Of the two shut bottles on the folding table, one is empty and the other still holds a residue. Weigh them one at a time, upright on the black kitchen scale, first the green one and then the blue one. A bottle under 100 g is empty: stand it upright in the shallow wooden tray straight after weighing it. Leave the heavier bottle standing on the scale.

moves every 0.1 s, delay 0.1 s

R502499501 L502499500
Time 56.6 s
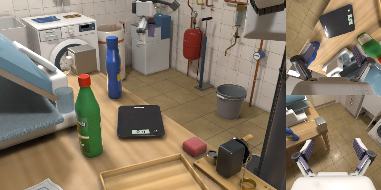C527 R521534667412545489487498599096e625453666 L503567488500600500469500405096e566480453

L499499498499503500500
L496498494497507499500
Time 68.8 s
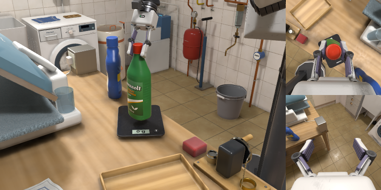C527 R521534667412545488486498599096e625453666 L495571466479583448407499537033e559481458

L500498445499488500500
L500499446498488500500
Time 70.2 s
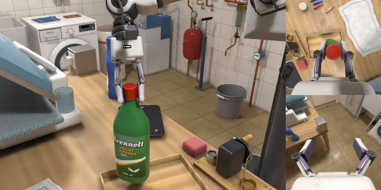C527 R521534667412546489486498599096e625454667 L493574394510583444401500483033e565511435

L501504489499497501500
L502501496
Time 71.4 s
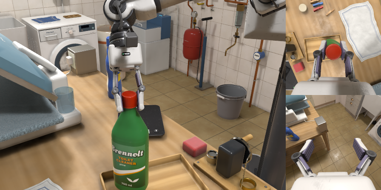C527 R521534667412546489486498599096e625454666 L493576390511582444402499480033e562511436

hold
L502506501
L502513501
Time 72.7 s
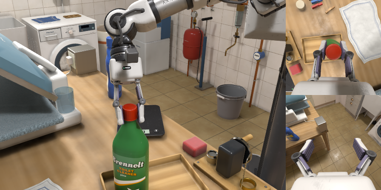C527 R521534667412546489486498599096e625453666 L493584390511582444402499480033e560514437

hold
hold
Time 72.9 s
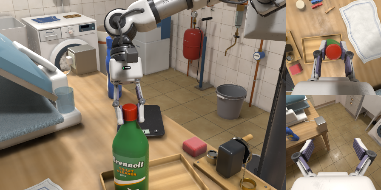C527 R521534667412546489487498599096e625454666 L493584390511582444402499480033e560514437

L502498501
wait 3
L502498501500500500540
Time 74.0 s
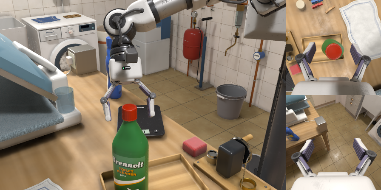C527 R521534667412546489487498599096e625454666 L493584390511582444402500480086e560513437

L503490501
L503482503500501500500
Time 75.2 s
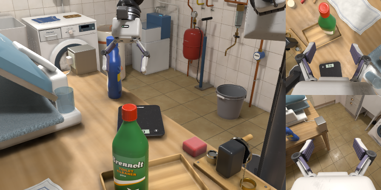C527 R521534667412546489487498599096e625453666 L488569425493583444401501515086e566501438

L494502559502515500500
L494502558502515500500
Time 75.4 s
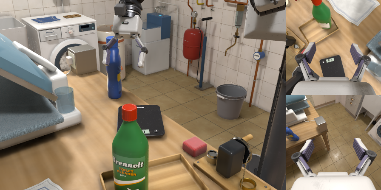C527 R521534667412546489487498599096e625453666 L486569437488583446403502525086e563495443

L494502558502515499500
L493502558502515499500
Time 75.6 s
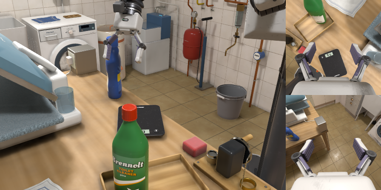C527 R521534667412546489487498599096e625453666 L484569449482583448406502535086e560489450

L493502559503515499500
L494502559503515499500
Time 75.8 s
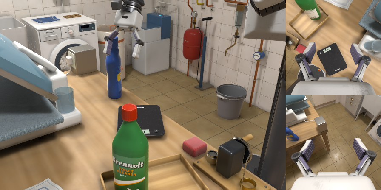C527 R521534667412546489487498599096e625453666 L482570463476584451412503547086e554479464

L494502558502515500500
L494502558502515500500
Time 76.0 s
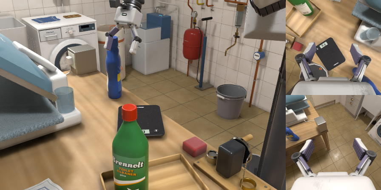C527 R521534667412546489487498599096e625453666 L480570475472585455417503556086e551474475

L494502559503515499500
L493502559503515499500
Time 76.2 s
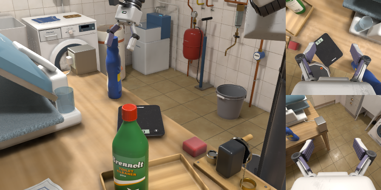C527 R521534667412546489487498599096e625453666 L479571484469585457422503562086e550473481

L493502559502516499500
L494502558502516500500
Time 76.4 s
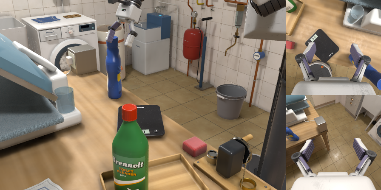C527 R521534667412546489487498599096e625453666 L477571496465585461429502570086e548470493

L494502558503516500500
R502499500 L493503558503515499500
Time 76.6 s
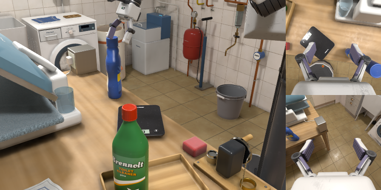C527 R521534667412546489487498599096e625453666 L476571508461586466437502577086e548468505

L493503557502515499500
L494503556502515500500
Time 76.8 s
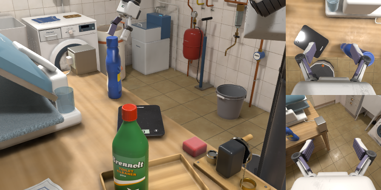C527 R521534667412546489487498599096e625453666 L474572519459586471445502584086e548467516

L495502551502514500500
L495502543502512499500
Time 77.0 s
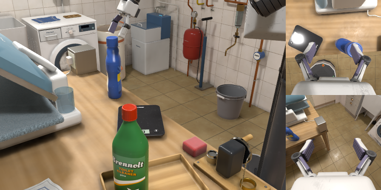C527 R521534667412546489487498599096e625453666 L473572531456586475454502589086e548468526

L497502530502508499500
L498502519502506500500
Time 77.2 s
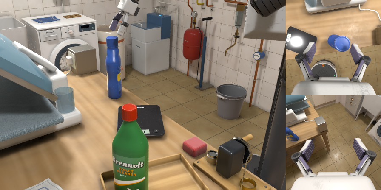C527 R521534667412546489487498599096e625453666 L471573542455587480463502593086e549470535

L500501509
hold
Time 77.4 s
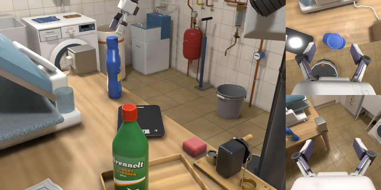C527 R521534668412546489487498599096e625453666 L471573545454587482465501594086e550470537

hold
hold
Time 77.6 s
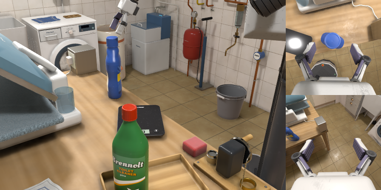C527 R521534667412546489487498599096e625453666 L471573545454587483466500594086e550470537

hold
hold
L500500498
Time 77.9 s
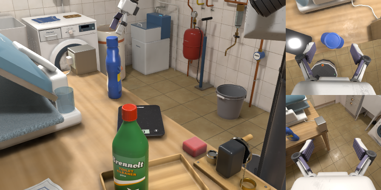C527 R521534667412545489487498599096e625453666 L471573545454587483466500594086e550470537

L500500497
hold
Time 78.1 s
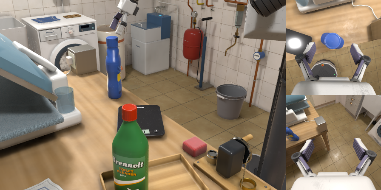C527 R521534667412545489487498599096e625453666 L470573545454587483466500594086e549470537

hold
L501499499
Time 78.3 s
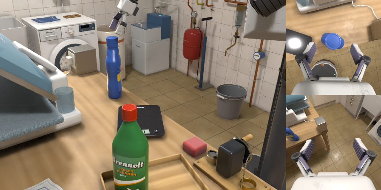C527 R521534667412545489487498599096e625453666 L470573545454587483466500594086e549470536

hold
L501500499
L499507498
L496515497
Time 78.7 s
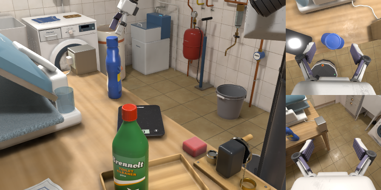C527 R521534667412545489487498599096e625453666 L470573545454587483466500594086e549470536

L493524495
L491528495
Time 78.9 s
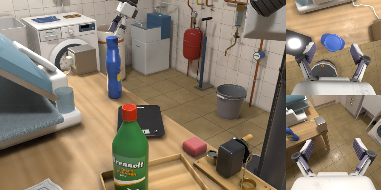C527 R521534667412545489487498599096e625453666 L469577544454587483466500594086e547472536

L493525496
L495517497
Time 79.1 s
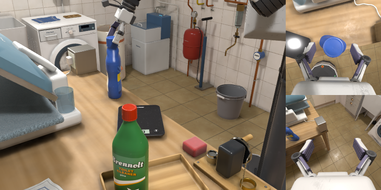C527 R521534667412546489487498599096e625453666 L467583543454587483466500594086e543476536

L499508497
hold
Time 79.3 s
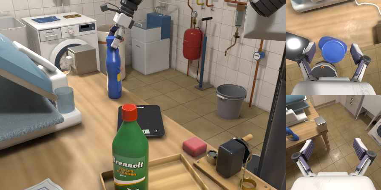C527 R521534667412546489487498599096e625453666 L465587543454587483466500594086e540479535

hold
hold
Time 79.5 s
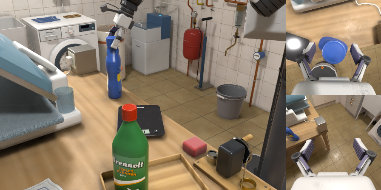C527 R521534667412545489487498599096e625453666 L466587543454587483466500594086e540479535

L501500500
hold
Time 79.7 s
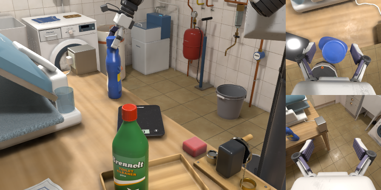C527 R521534667412545489487498599096e625453666 L466587543454587483466500594086e540479535

hold
hold
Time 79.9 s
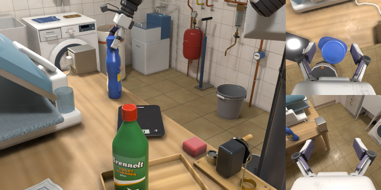C527 R521534667412546489487498599096e625453666 L466587543454587483466500594086e540480536

hold
L501500499500500500460
L501500500500500500460
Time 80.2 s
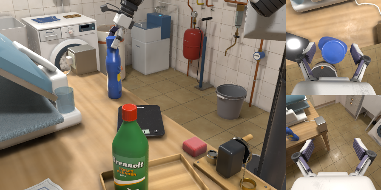C527 R521534667412545489487498599096e625453666 L466587543454587483466500594086e540479536

L501500500500500500460
L501499499500500500477
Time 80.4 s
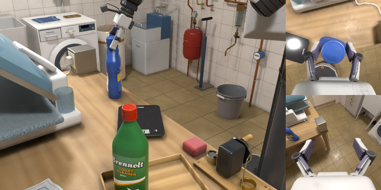C527 R521534667412545489487498599096e625453666 L466587543454587483466500594052e540480536

hold
hold
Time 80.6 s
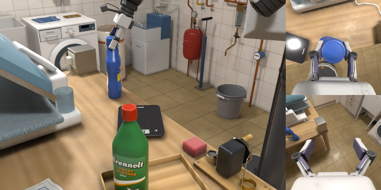C527 R521534667412545489487498599096e625453666 L465587543454587483466500594047e540480536

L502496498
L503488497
